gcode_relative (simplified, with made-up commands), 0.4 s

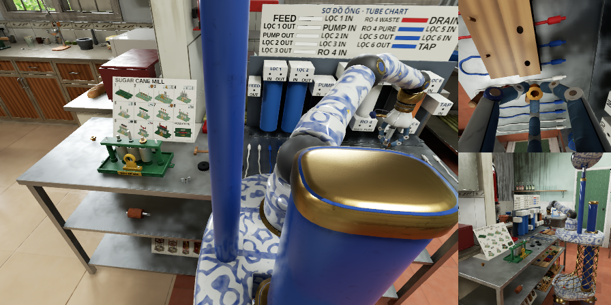R 507 -439 117, 0 -1 -100, 77 -64 0, 22, tips 0 -18 146, 16 10 146, -18 10 146. Base. Camera -340 116 649, 80 8 -59, 10 -99 0

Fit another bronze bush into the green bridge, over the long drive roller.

G91 G1 X0.0 Y0.0 Z0.0 A0.0 B0.0 C0.0 S7.5
M100 (index) 1.4 0.3 1.1
M100 (base) -3.5 94.2 0.0
